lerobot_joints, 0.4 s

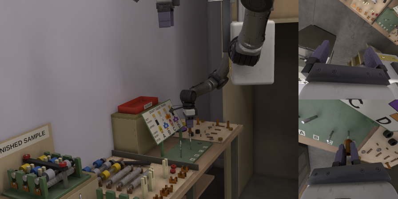R joints 18 49 -58 122 40 -88 46, 314 -224 130, 0 0 -100, 26 -96 0, 15. L joints 12 125 12 104 130 -103 19, 327 461 729, 0 0 -100, 0 -100 0, 94. Torso joints 499. Base. Camera 173 1678 756, 18 -95 -23, -98 -17 -7
{"right_j1.pos": 18.5, "right_j2.pos": 48.7, "right_j3.pos": -58.4, "right_j4.pos": 121.9, "right_j5.pos": 40.3, "right_j6.pos": -87.6, "right_j7.pos": 45.8, "right_grip.pos": 16, "left_j1.pos": 12.3, "left_j2.pos": 124.8, "left_j3.pos": 11.6, "left_j4.pos": 104.0, "left_j5.pos": 130.4, "left_j6.pos": -103.0, "left_j7.pos": 18.6, "left_grip.pos": 100, "t1.pos": 498.7, "forward.pos": 0.0, "left.pos": 0.0, "turn_left.pos": 0.0}

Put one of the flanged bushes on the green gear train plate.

{"right_j1.pos": 18.0, "right_j2.pos": 48.5, "right_j3.pos": -58.7, "right_j4.pos": 120.8, "right_j5.pos": 39.7, "right_j6.pos": -86.5, "right_j7.pos": 45.3, "right_grip.pos": 0, "left_j1.pos": 12.3, "left_j2.pos": 124.8, "left_j3.pos": 11.6, "left_j4.pos": 103.9, "left_j5.pos": 130.4, "left_j6.pos": -103.0, "left_j7.pos": 18.5, "left_grip.pos": 100, "t1.pos": 498.7, "forward.pos": 0.0, "left.pos": 0.1, "turn_left.pos": 0.0}
